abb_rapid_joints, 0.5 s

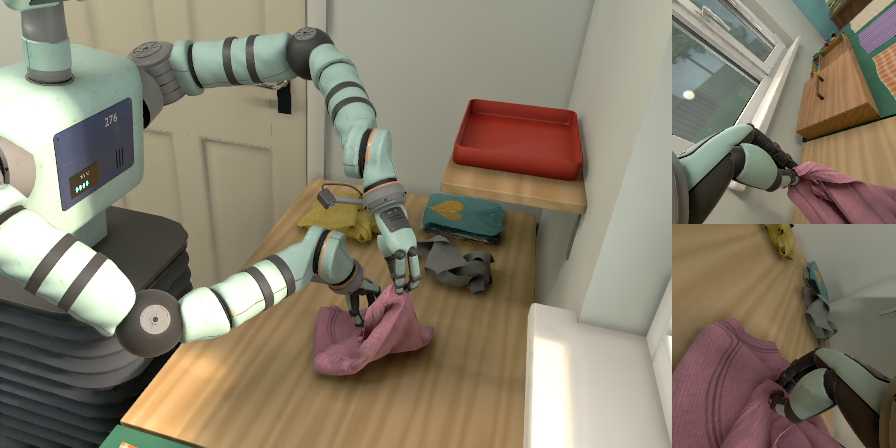R joints 60 7 -49 68 52 -74 9, 556 81 31, 24 -22 -95, 42 90 -11, 9, tips 14 32 102, 17 51 103, 3 55 104. L joints 106 37 -97 78 94 -32 30, 624 -30 221, 18 -8 -98, -63 76 -17, 0, tips 11 -31 106, 18 -42 105, 3 -41 106. Torso joints 228. Base. Camera 719 -689 723, -24 82 -52, 95 30 2
T_ROB_R: MoveAbsJ [60.2,6.9,-48.6,68.4,51.8,-73.7,8.9], vmax, fine, tool0;
T_ROB_R: g_MoveTo 8.9;
T_ROB_R: Set_thumb [13.9,31.7,102.0];
T_ROB_R: Set_index [17.3,51.3,103.4];
T_ROB_R: Set_middle [3.5,54.9,103.8];
T_ROB_L: MoveAbsJ [106.1,37.4,-97.3,78.2,93.7,-32.3,30.2], vmax, fine, tool0;
T_ROB_L: g_MoveTo 0.0;
T_ROB_L: Set_thumb [11.4,-30.9,105.5];
T_ROB_L: Set_index [17.6,-42.0,105.4];
T_ROB_L: Set_middle [2.7,-41.3,106.0];
Set_torso [227.9];
Set_base [0.0,0.0,0.0];

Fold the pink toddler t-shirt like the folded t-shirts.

T_ROB_R: MoveAbsJ [60.0,6.9,-48.7,68.5,51.7,-73.7,9.0], vmax, fine, tool0;
T_ROB_R: g_MoveTo 0.0;
T_ROB_R: Set_thumb [14.1,40.7,100.0];
T_ROB_R: Set_index [17.5,43.0,102.3];
T_ROB_R: Set_middle [3.4,46.8,103.2];
T_ROB_L: Set_thumb [13.8,-46.6,100.4];
T_ROB_L: Set_index [16.8,-32.7,102.2];
T_ROB_L: Set_middle [3.6,-35.4,103.0];
Set_base [0.0,-0.1,0.0];
